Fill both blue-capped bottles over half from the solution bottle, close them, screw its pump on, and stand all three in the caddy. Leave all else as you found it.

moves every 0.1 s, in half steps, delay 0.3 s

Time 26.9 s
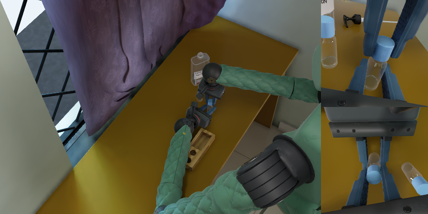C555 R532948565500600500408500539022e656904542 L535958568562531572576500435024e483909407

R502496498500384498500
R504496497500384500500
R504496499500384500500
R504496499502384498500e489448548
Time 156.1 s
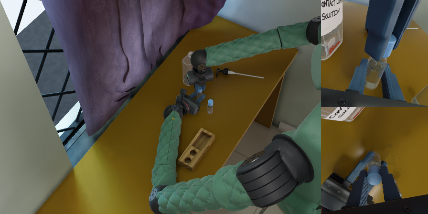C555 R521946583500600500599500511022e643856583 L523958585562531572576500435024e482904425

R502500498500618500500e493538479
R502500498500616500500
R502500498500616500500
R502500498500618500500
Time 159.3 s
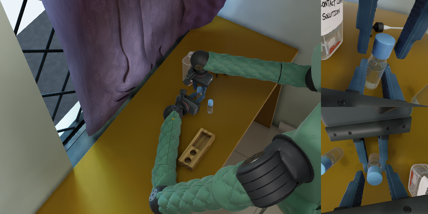C555 R521947583500600501412500548036e644894555 L523958585562531572576500435024e482904425

R500496498500386498500
R500496498500384500500
R500496498500386500500e489456534
R502496498500386500500
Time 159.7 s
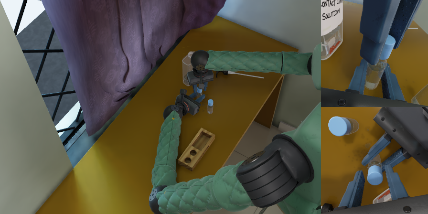C555 R521947583500600501406500467036e646884564 L523958585562531572576500435024e482904425

R502496500500384500500
R502496498498386498500
R500496498500384498500e479460525
R500496498500386500500
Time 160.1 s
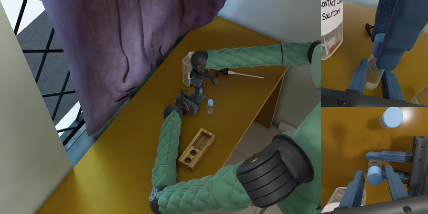C555 R521947583500600501461501408036e646875571 L523958585562531572576500435024e482904425

R502496498500386500500
R502498498500384500500
R500496498500386500500e478466517
R500496498500386500500
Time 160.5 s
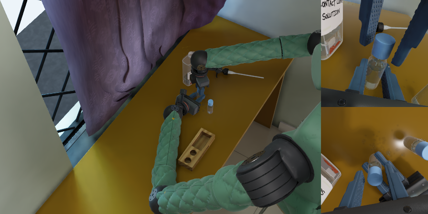C555 R521947583500600501541501409036e645866577 L523958585562531572576500435024e482904425

R500496498500384500500
R502498498500384498500
R500496498500384500500e476468514
R500496498500384500500
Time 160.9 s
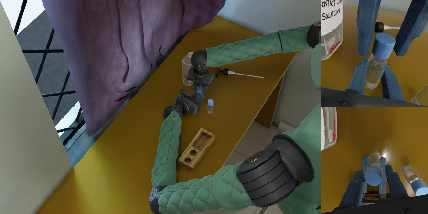C555 R521947583500600500595501469036e643859581 L523958585562531572576500435024e482904425

R502496498500386500500
R502496498500386500500
R502496498500394500500
R500496498500430500500
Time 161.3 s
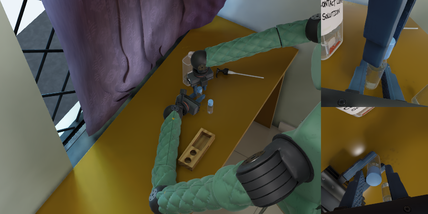C555 R521947583500600500587500550036e641852584 L523958585562531572576500435024e482904425

R500496498500472500500
hold
R502498498500500500464
hold
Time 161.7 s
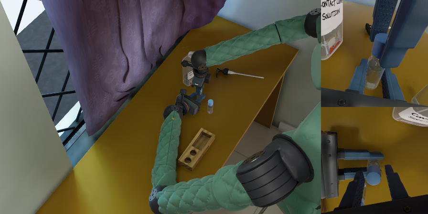C555 R521947583500600500534500594036e640847586 L523958585562531572576500435024e482904424

hold
hold
R500498500500508500500
R500498500500548500500e489512494
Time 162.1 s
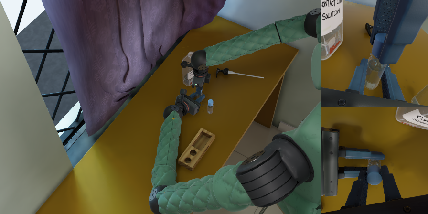C555 R521947583500600500531500595023e640847586 L523958585562531572576500435024e482904425

R500498498500590500500
R500498498502612500500
R502498500502616500500
R502498500500614500500e498534484
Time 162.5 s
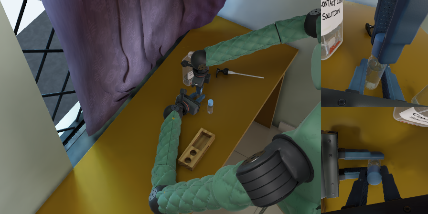C555 R521947583500600500543500590022e640848586 L523958585562531572576500435024e482904425

R502498500500616500500
R500498498500616500500
R500498498500614500500
R500498498500616500500e495534481
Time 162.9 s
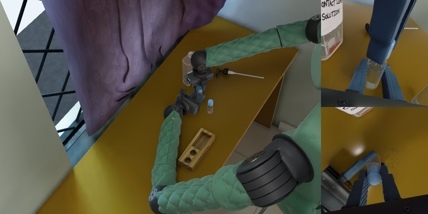C555 R521947583500600500595500530022e642854583 L523958586562531572576500435024e482904425

R502498500500614500500
R502498500500614500500
R502498498500616500500
R502498498500616500500
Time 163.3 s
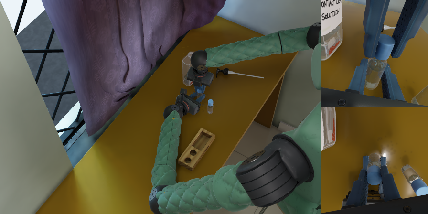C555 R521947583500600500586500449022e644861580 L523958586562531572576500435024e482904425

R502498498500616500500e492538475
R502498498500616500500
R500498498500616500500
R500498498500616500500
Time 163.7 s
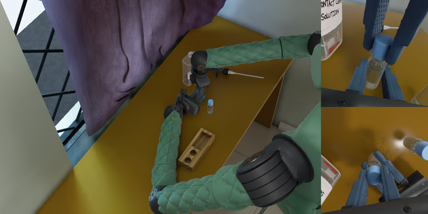C555 R521947583500600500531500405022e645869575 L524958585562531572576500434024e482904425

R500498498500616500500e489542467
R502498498500616500500
R502498498500616500500
R502498498500614500500e484542462
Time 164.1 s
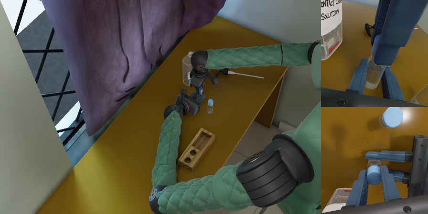C555 R521948583500600500442500418022e646877569 L523958585562531572576500435024e482904425

R501498496500616500500
R500498498500616500500
R499498496500616500500e477544453
R500498498500614500500
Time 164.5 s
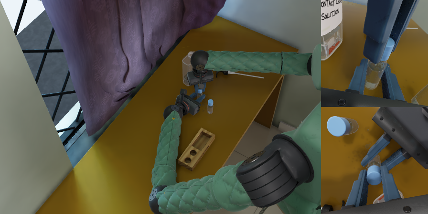C555 R521948583500600500401500488022e646886562 L523958585562531572576500434024e482904425

R500498498502606500500
R502498498500570500500
hold
hold
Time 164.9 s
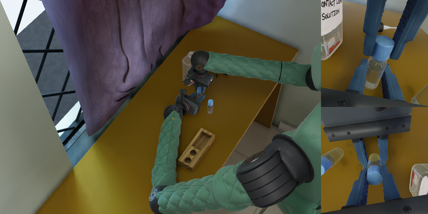C555 R521948583500600500425500566022e644896552 L523958585562531572576500435024e482904425

hold
R500498498500500500514
hold
hold
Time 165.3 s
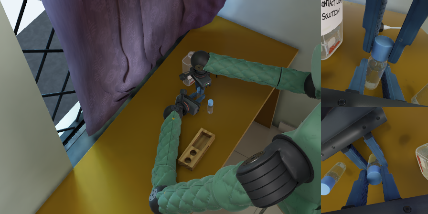C555 R521948583500600500448500585022e643900548 L523958585562531572576500435024e482904425

hold
hold
hold
R502496500502474500500e495484519
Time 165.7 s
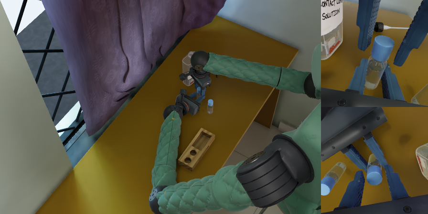C555 R521948583500600500448500586036e642900547 L523958585562531572576500435024e482904425

R502496500502430500500
R502496500500398500500
R502498498498386500500e502450552
R502496498500386500500
